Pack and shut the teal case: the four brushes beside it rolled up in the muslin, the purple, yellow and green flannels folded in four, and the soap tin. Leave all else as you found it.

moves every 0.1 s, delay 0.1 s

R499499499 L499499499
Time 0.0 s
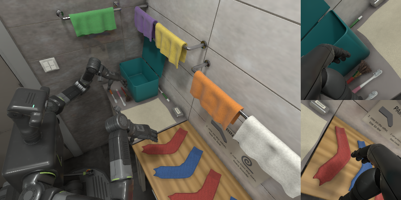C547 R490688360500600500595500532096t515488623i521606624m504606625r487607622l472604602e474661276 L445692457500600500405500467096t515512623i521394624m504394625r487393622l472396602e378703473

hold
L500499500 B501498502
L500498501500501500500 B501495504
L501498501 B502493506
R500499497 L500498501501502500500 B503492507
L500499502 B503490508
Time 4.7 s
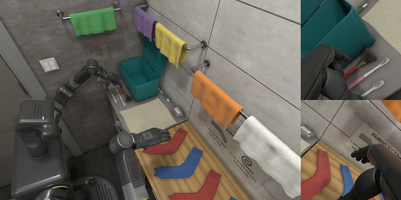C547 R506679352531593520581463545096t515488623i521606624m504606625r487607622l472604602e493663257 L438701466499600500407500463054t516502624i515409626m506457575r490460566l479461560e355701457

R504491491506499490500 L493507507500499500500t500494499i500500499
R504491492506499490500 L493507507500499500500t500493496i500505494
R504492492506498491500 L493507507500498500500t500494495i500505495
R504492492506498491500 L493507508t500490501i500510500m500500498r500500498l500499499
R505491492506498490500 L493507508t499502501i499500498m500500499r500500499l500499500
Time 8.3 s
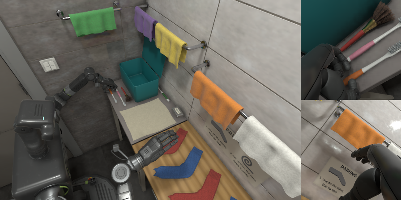C547 R515665343567557548547418532096t515488623i521606624m504606625r487607622l472604602e486684237 L425726483500600500410500456007t518469605i518438606m506457573r490459564l479461558e341716448

L500506498
hold
Lt500501500
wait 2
L500499500
L500500500
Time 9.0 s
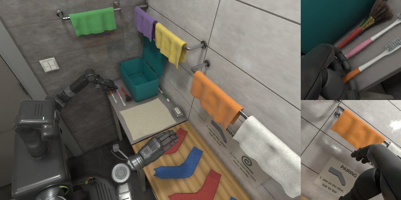C547 R515665343567557548547418532096t515488623i521606624m504606625r487607622l472604602e486684237 L425728483500600500410500456012t517472606i518434608m506457574r490460566l478461560e340717447

L499500499
L499500499
L499500499
L500501499
hold
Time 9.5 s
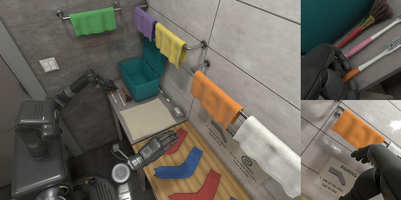C547 R515665343567557548547418532096t515488623i521606624m504606625r487607622l472604602e486684237 L425729483500600500410500455012t517472606i518434608m506457574r490460566l478461560e340717447

L500500499
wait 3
L499499499
L499500499
hold
L500500499
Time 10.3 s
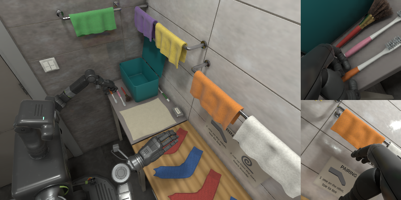C547 R515665343567557548547418532096t515488623i521606624m504606625r487607622l472604602e486684237 L425729483500600500410500455012t517472606i518434608m506457574r490460566l478461560e340718446

L500500499
L500501499
hold
hold
Li499500501
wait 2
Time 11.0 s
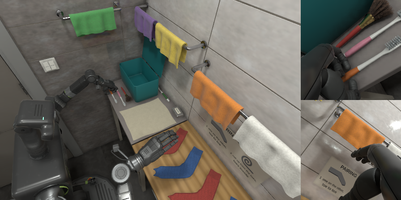C547 R515665343567557548547418532096t515488623i521606624m504606625r487607622l472604602e486684237 L425730483500600500410500455012t517472606i517434607m506457574r490460566l478461560e340718446

L499500499500500500500i499499501
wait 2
Lt500497500i500502501
Lt500495500i500504500
Li500505500
Li500505500
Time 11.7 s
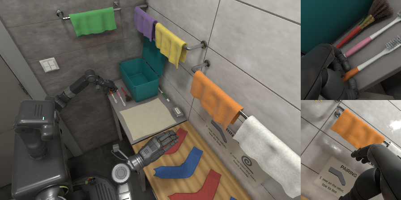C547 R515665343567557548547418532096t515488623i521606624m504606625r487607622l472604602e486684237 L425730483500600500410500455006t517468606i518437607m506457574r490460566l478461560e340718446

Li500504501
Lt500499500i500504501
Lt500498500i500504500
Lt500501500i500501500
Lt501498498i501502498m500500498r500500498l501499498
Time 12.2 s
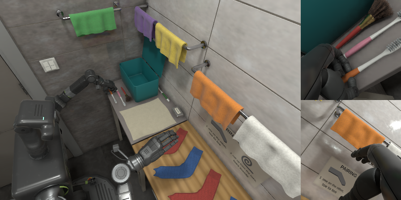C547 R515665343567557548547418532096t515488623i521606624m504606625r487607622l472604602e486684237 L425730483500600500410500455003t517467607i518441608m506457574r490460566l478461560e340718446

Li501503498m500500497r500500497
Lt500496498m500500497l501500497
Lt500497499m500500497r500500497l500500497
Li500503500m500500497r500500497
Lm500500497l500500498
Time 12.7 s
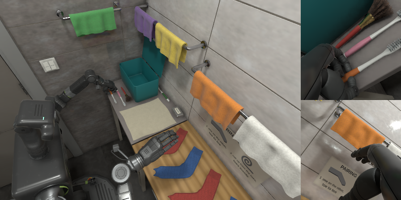C547 R515665343567557548547418532096t515488623i521606624m504606625r487607622l472604602e486684237 L425730483500600500410500455002t518466606i519442607m506456569r491460562l479460556e340718446

Lm500500497r500500497l500499498
hold
Li500504499m500500497r499499498l500499498
hold
hold
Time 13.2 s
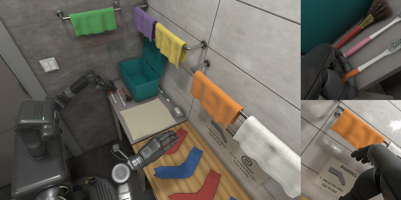C547 R515665343567557548547418532096t515488623i521606624m504606625r487607622l472604602e486684237 L425730483500600500410500455002t518466606i518442607m506456565r490459559l478459553e340718446

L500498499m500499499r500499499
L499496499
L499493499
L500490499
L500488499
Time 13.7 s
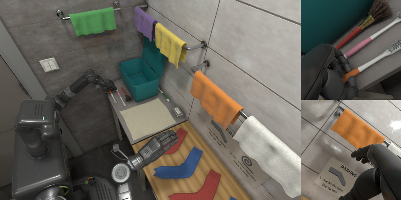C547 R515665343567557548547418532096t515488623i521606624m504606625r487607622l472604602e486684237 L425728483500600500410500455002t518466606i518442608m506456564r490458558l478459553e340717447

L500488499
L500487499t500496498i501504498r500499499
L501485498
L504482495
L507480492
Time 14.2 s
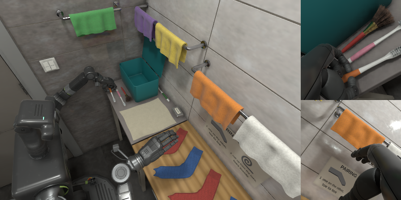C547 R515665343567557548547418532096t515488623i521606624m504606625r487607622l472604602e486684237 L426721482500600500410500455002t517466606i519443608m506456564r490457557l478459553e341713449

L511483485
L515488478
L520493472
L523495468
L523496466
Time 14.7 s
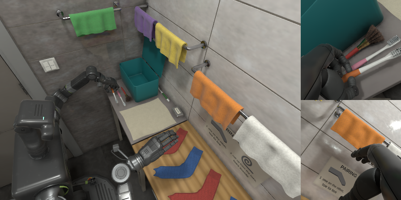C547 R515665343567557548547418532096t515488623i521606624m504606625r487607622l472604602e486684237 L434716471500600500410500456002t517466606i519443608m506456564r490457557l478459553e346708453

L523496466
L523496466
L524496466
L524496466
L525497467
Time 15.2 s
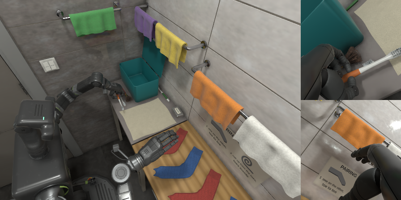C547 R515665343567557548547418532096t515488623i521606624m504606625r487607622l472604602e486684237 L446715454500600500410500455002t517466606i519443608m506456564r490457557l478459553e360710455

L527498469
L529499471
L530500474
L531501475
R499499499 L532502475
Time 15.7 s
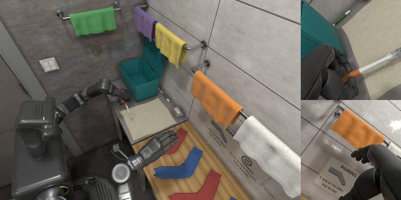C547 R515665343567557548547418532096t515488623i521606624m504606625r487607622l472604602e486684237 L461715440500600500410500455002t517466606i519443608m506456564r490457557l478459553e380714452

L533502476
L533502476
L532502476
L528504478
L523506482
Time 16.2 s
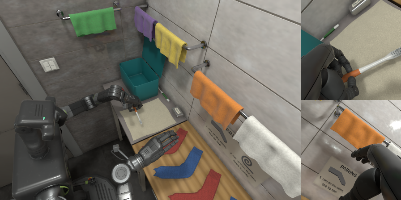C547 R515666342567557548547418532096t515488623i521606624m504606625r487607622l472604602e485684237 L478717428499600500410499456002t517466606i519443608m506456564r490457557l478459553e398715445

L514512489
L507517494
L501517498
L499512500
L498506500
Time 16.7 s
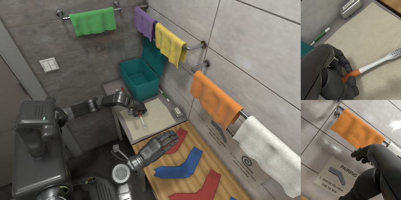C547 R515666342567557548547418532096t515488623i521606624m504606625r487607622l472604602e485684237 L482724425500600500410500456002t517466606i519443608m506456564r490457557l478459553e400718442

hold
hold
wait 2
Lt501497499
L499500501
hold
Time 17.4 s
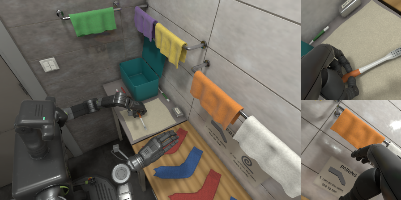C547 R515666342567557548547418532096t515488623i521606624m504606625r487607622l472604602e485684237 L482725425500600500410500456002t518466606i519443608m506456564r490457557l478459553e399719442

L499499501
hold
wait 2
L499502500
L499505500
L499508500501501500500
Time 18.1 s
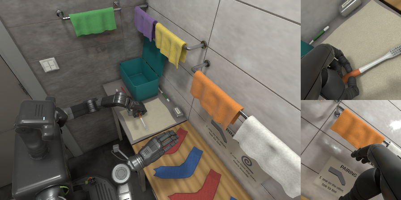C547 R515666342567557548547418532096t515488623i521606624m504606625r487607622l472604602e485684237 L482726425500600500410500456002t518466606i519443608m506456564r490457557l478459553e399719442

L499507500
hold
L499500500
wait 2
Lt500498499i500502499
Lt500501500i500501500
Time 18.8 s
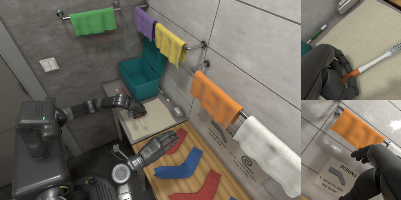C547 R515666342567557548547418532096t515488623i521606624m504606625r487607622l472604602e485684237 L482728425500600501410500456002t518466606i519443608m506456564r490457557l478459553e398720442

Li500499500
Lt500502500i500498500
Lt500502500i500497500
Lt500504500i499495500m500500502r500501501l500500501
Lt499507500i499491500m500501505r500502503l500501504
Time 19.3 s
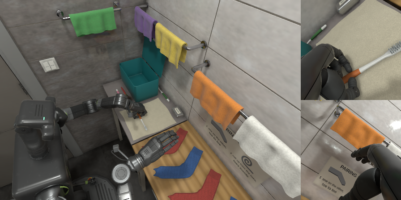C547 R515666342567557548547418532096t515488623i521606624m504606625r487607622l472604602e485684237 L482728425500600501410500456006t518469606i519440608m506456564r490457557l478459553e398720442

Lt499505500i499493500m500501507r500503504
Lm500500506r500501506l500500503
Lm500500505l500500502
Lr500499503
Lr500500502l500500502
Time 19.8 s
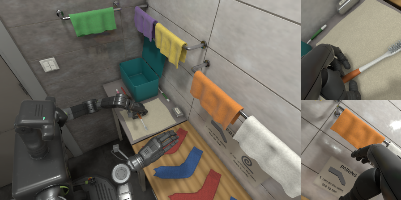C547 R515666342567557548547418532096t515488623i521606624m504606625r487607622l472604602e485684237 L482728425500600501410500456015t517474606i517433608m506456573r490460564l478460557e398720442

Lm500500501l501500501
Ll501500501
hold
Ll500501501
L499496500
L499492500
L499487500499499499500
L498484501
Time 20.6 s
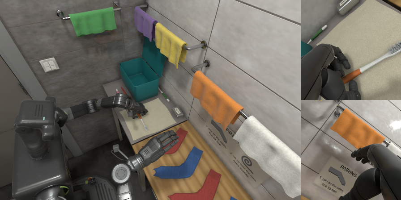C547 R515666342567557548547418532096t515488623i521606624m504606625r487607622l472604602e485684237 L482727425500600501410500456015t517474606i517432608m506457574r490460566l478461560e399719442

L492482504
L486482508
L477483514
L472483517
L468483519e471484519
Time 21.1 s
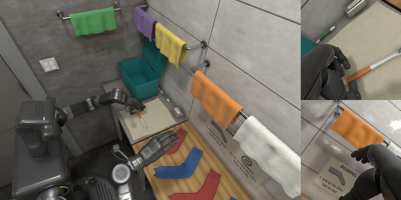C547 R515666342567557548547418532096t515488623i521606624m504606625r487607622l472604602e485684237 L475718430501600500410501455015t517474606i517432608m506457574r490460566l478461560e394716447

L469483518e469481520
L474486516e474485515
L481490511e483492507
L490494506
hold
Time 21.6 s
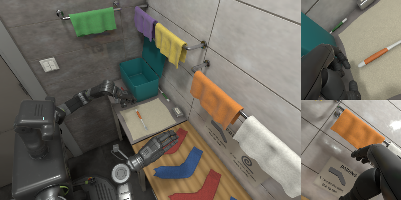C547 R515665342567557548547418532096t515488623i521606624m504606625r487607622l472604602e485684237 L463712437501600500410501455015t517474606i517432608m506457574r490460566l478461560e383710453

hold
hold
hold
Lt500500501i499499502
Lt501506509i498491511
Lt500519517i497477517
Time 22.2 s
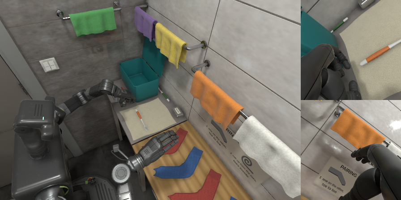C547 R515666342567557548547418532096t515488623i521606624m504606625r487607622l472604602e485684237 L463712437501600500410500455018t517476609i516430612m506457574r490460566l478461560e383710453

Lt500530516i499470513
Lt501530507i501477504
Lt498518500i501487499
Lt497509498i500493499
hold
